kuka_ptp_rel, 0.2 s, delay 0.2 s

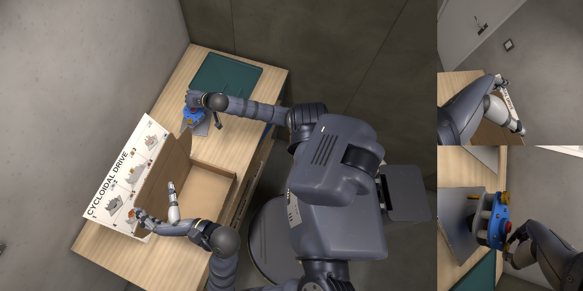R joints -5 29 17 115 0 -65 -26, 474 -525 104, 11 -73 -67, 99 14 0, 9, tips 15 30 123, 16 62 124, 6 45 63, -10 43 56, -22 42 51. L joints 46 11 -35 140 8 -96 132, 491 7 448, 54 -84 -5, -80 -53 27, 96, tips 15 12 123, 21 -106 124, 4 -106 125, -13 -107 122, -28 -104 102. Torso joints 744. Base. Camera 232 179 1198, 11 -39 -91, -99 -3 -11

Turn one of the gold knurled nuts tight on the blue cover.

R: PTP_REL {A1 2.54, A2 -2.32, A3 -1.45, A4 -0.46, A5 -5.80, A6 -3.29, A7 2.37}
R: GRIP(0.0)
L: PTP_REL {A1 -0.07, A2 0.09, A3 0.12, A4 0.00, A5 0.11, A6 0.10, A7 -0.02}
